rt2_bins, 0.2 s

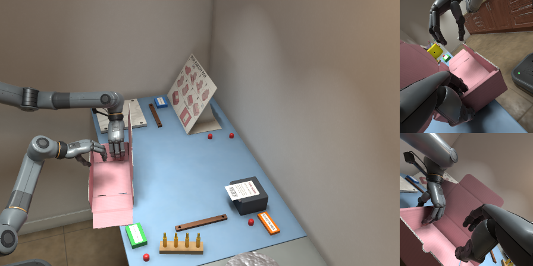R 504 -3 1001, 48 4 -88, 87 10 48, 47, tips 17 13 124, 26 77 125, 6 77 125, -15 78 121. L 594 144 900, 1 -1 -100, 14 99 -1, 29, tips 17 -26 123, 26 -71 125, 6 -72 124, -15 -72 120. Base. Camera 467 -1267 2059, 27 75 -60, 95 -31 4

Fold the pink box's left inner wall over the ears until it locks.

0 134 163 123 129 115 129 151 128 130 128 128 126 128 128 126 128 128 126 128 128 128 127 128 128 128 225 129 125 127 127 131 127 128 130 127 128 128 128 128 128 128
